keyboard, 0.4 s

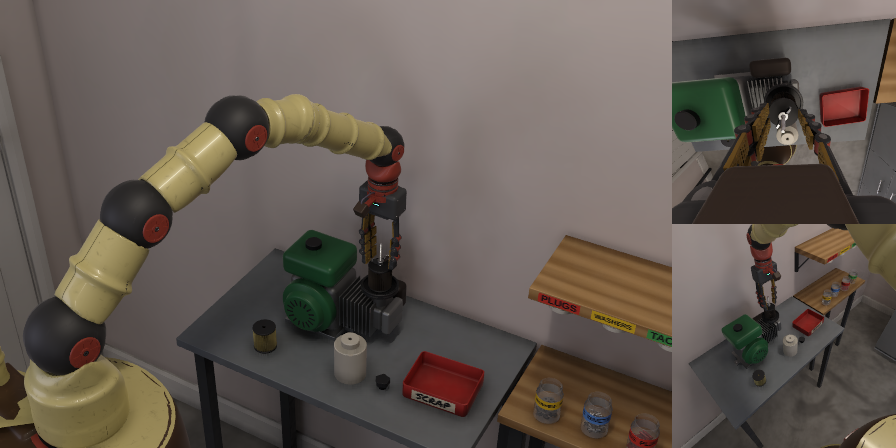R 88 1238 1655, 0 100 0, 83 0 -55, 47. Camera 1483, -1 57 82, 100 1 0

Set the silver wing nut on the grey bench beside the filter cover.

> a1 x40
